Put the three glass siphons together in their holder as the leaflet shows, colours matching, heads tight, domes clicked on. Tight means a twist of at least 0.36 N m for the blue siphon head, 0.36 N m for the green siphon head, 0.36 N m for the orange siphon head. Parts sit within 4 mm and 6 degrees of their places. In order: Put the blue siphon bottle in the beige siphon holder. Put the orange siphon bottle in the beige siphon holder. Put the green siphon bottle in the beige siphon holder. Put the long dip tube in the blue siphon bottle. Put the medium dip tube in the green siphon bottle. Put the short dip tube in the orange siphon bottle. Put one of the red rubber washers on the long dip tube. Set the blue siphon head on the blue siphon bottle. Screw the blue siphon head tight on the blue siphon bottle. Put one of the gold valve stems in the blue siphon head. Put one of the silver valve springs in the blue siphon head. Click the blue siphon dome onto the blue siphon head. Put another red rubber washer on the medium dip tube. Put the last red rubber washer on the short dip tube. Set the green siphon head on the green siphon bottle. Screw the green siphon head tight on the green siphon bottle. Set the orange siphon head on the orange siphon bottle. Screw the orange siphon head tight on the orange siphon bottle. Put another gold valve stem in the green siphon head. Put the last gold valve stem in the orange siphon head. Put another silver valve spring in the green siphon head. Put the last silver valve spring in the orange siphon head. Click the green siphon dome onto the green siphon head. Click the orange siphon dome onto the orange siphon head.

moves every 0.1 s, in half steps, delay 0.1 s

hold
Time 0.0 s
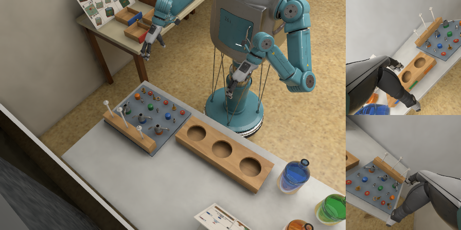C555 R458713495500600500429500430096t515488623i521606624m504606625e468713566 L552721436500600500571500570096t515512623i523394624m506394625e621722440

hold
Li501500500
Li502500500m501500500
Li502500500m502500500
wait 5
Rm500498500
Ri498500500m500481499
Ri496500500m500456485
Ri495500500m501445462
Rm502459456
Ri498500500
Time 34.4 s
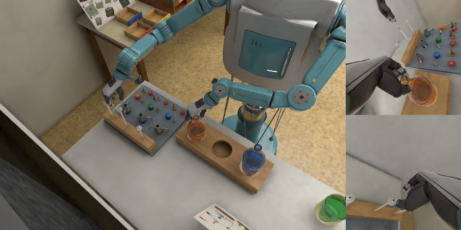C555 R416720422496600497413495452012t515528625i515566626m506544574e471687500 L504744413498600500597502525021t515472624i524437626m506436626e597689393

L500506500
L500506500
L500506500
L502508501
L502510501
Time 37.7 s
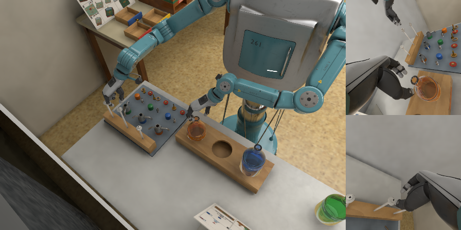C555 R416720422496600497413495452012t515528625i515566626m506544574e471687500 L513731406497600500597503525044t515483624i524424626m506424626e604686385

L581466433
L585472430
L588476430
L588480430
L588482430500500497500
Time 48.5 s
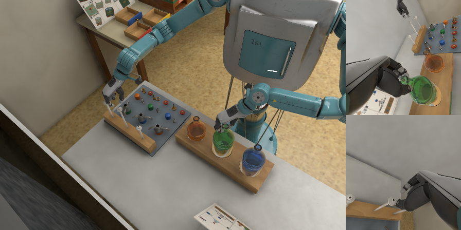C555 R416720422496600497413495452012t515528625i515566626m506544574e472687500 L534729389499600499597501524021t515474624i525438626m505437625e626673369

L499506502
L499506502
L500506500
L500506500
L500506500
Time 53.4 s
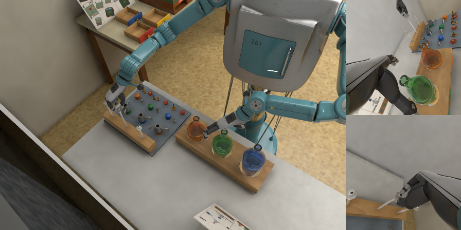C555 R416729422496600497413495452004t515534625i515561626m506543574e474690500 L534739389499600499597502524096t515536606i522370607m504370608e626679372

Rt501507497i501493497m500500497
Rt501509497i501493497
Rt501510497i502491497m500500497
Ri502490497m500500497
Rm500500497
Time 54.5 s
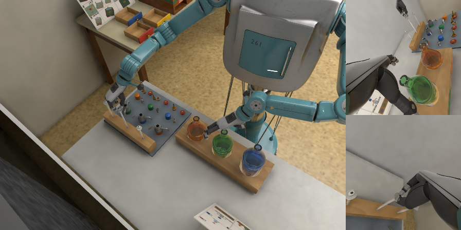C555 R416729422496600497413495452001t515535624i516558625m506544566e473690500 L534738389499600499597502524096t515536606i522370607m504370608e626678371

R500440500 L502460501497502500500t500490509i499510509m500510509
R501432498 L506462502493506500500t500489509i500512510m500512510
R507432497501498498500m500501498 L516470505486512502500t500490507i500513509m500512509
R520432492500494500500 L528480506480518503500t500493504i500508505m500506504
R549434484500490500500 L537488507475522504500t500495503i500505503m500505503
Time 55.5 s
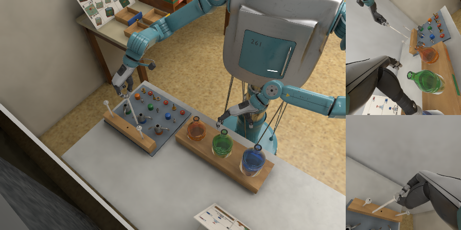C555 R440696415496600497422495438001t515536624i516558625m506545562e469684496 L546728390487594467599511492096t515524617i521388621m504387621e639673368

R601464462500476500500 L538512503474524506500t500499500i500499500m500499500
R603466463501474498500 L539514501474524506500t500498501i500501500m500499500
R601466462500474497500 L537516500473524507500t500502499i500498499
R603468461500472497500 L539518501472524504500t501499501
R603468461500472500500e504488444 L541520498472524504500t500499501
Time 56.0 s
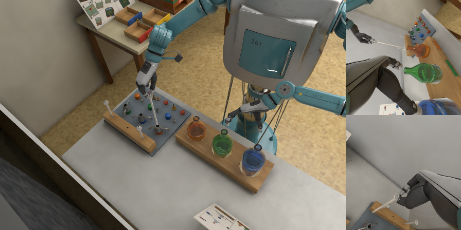C555 R465688406497600496436494423001t515536624i516558625m506545562e471684484 L555731390474583451595511470096t515521619i521388621m504387622e651674369

R603470461500472500500e494470451 L544524494474524506500
R601472459501472498500e487452453 L548526495473524507500t500499500
R601472459500472497500e492452450 L552532493471524506500
R601472459500472497500e501454444 L560542489472524504500
R604474459500472497500e511464437 L562548483476522505500
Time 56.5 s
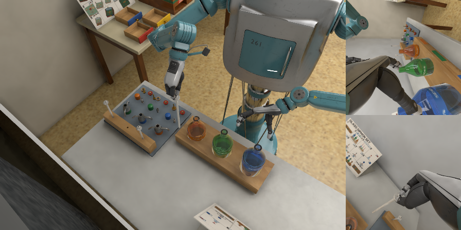C555 R494680395498600495460495408001t515536624i516558625m506545562e470674469 L568738388457565438584504446096t516519619i521387620m504387622e667676375

R603474456498472499500e515460435 L560550479479516505500
R603476456500472500500e525466432 L547544480486512502500
R600476457500472500500e537474428 L523528482
R600478457500474497500e547482428 L505516486497502500500
R600478457500476497500
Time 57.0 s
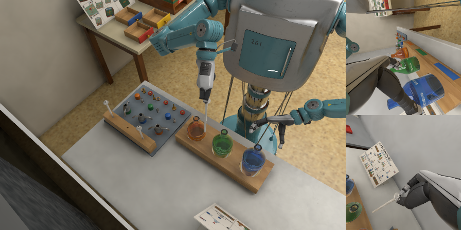C555 R521674384499600495484495401001t515536624i516558625m506545562e479666451 L577748383449558436578500438096t516519619i521387620m504387622e677678381

R602478455498476499500
R603478456498476499500e553470440 L498498499
R602480455498478499500e545446448
R600480454498482499500e547434452
R594482455500484500500e558452453
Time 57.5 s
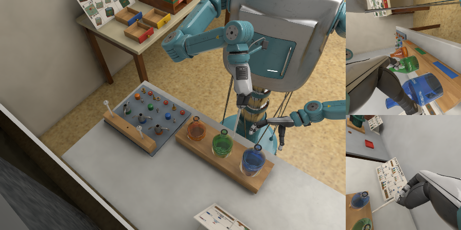C555 R546669374500600495502495400001t515536624i516558625m506545562e493654435 L577748383449558436578500438096t516519619i521387620m504387622e677678381

R584486462498488499500e562470458
R565492471498490499500
R537500483
R516506492
hold
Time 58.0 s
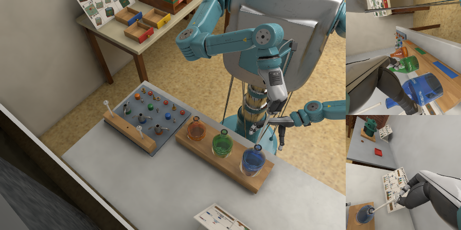C555 R563667366501600495511495401001t515536624i516558625m506545562e504650429 L577748383450558436578500438096t516519619i521387620m504387622e677678381

R501502498
hold
hold
R500508500
R500518500
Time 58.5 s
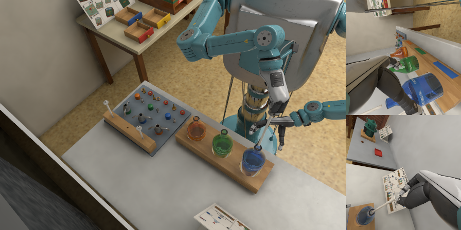C555 R563668366501600495511495401000t515536624i516558625m506545562e504651429 L577748383450558436578500438096t516519619i521387620m504387622e677678381

R500520500
R500518500
R500516500
R500514500
hold
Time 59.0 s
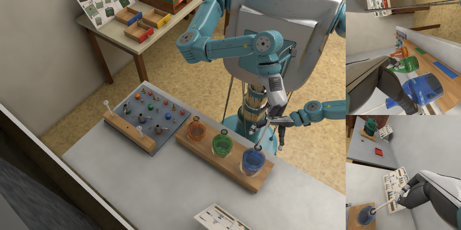C555 R563672366501600495511495401001t515536624i516558625m506545562e503654429 L577748383450558436578500438096t516519619i521387620m504387622e677678381

hold
hold
R500516500
R500536500
R498562499
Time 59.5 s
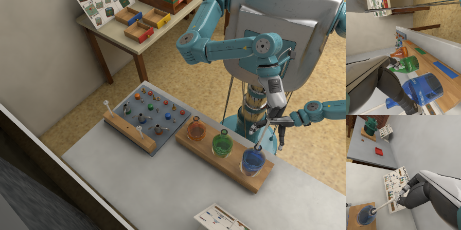C555 R563676366501600495511495401001t515536624i516558625m506545562e503656430 L577748383450558436578500438096t516519619i521387620m504387622e677678381

R498580499
R499592502
R499596502
R500596500
R500594500e497544518
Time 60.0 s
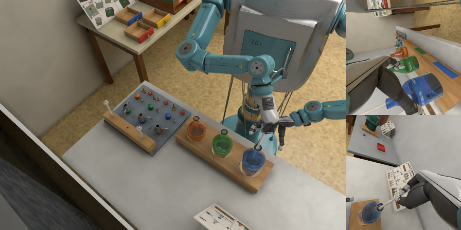C555 R563699366501600495511495401001t515536624i516558625m506545562e501670434 L577748383450558436578500438096t516519619i521387620m504387622e677678381

R500590500e499538519
R497582500
R497562500
R499542502
R500528500
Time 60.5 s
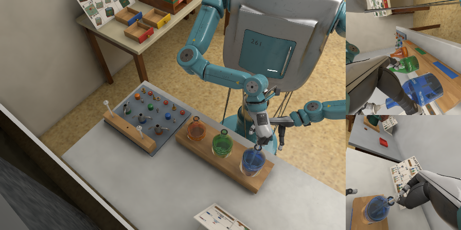C555 R563718366501600495511495401001t515536624i516558625m506545562e502678438 L577748383450558436578500438096t516519619i521387620m504387622e677678381

R500524500
R500522500
R500520500
R500520500
R500518500
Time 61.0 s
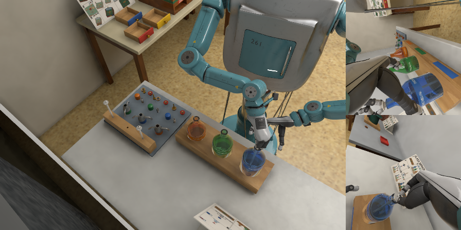C555 R562724366501600495511495401001t515536624i516558625m506545562e502681439 L577748383450558436578500438096t516519619i521387620m504387622e677678381

hold
R500504500
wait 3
Rt500505499i501495499
Rt501500500i500499500
Rt500499500i500501500
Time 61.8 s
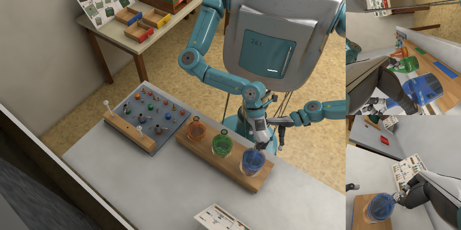C555 R563725366501600495511495401002t515535624i516559626m506545562e503682440 L577748383450558436578500438096t516519619i521387620m504387622e677678381

Rt500498500i500502500
Rt500498500i500502500
Rt500497500i500503500
Rt500497500i499503500m500500502
Rt500497500i499503500m500500504
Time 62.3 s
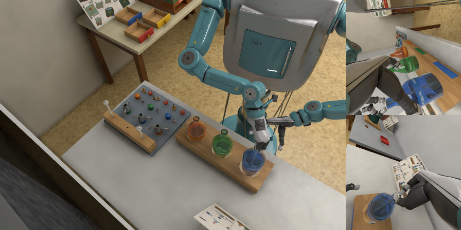C555 R563725366501600495511495401006t515532624i516561625m506545562e503682440 L577748383450558436578500438096t516519619i521387620m504387622e677678381

Rm500499508
Rm500499505
Rt500499500
Rm500499504
hold
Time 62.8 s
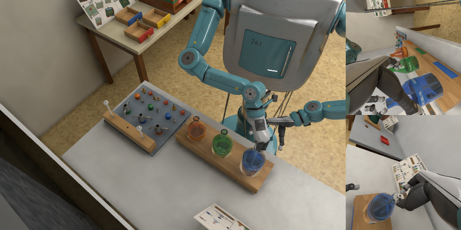C555 R563725366501600495511495401009t515530624i515564626m507543570e503682440 L577748383450558436578500438096t516519619i521387620m504387622e677678381

hold
R500484500m500500502
R499470502t500498500i500502500m500501502
R490472503
R479482509500502500500
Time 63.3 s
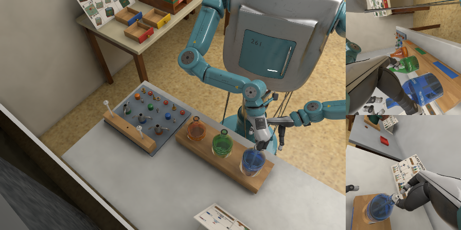C555 R562721366501600495511495401011t515529624i515565626m507543574e502680439 L577748383449558436578500438096t516519619i521387620m504387622e677678381

R454492519500506500500
R432498530500510500500e445498535
R412504540500516500500e435498549
R402504543500518500500e433500558
R398504545502520501500e437500563
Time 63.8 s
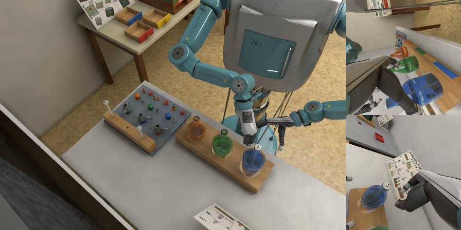C555 R546720373501600494502494400012t515528624i515566626m507544574e488680449 L577748383449558436578500438096t516519619i521387620m504387622e677678381

R398504545502522501500e442498567
R401506545500524500500e448494569
R401506545500524500500
R400504543502526501500
R398506545502528501500
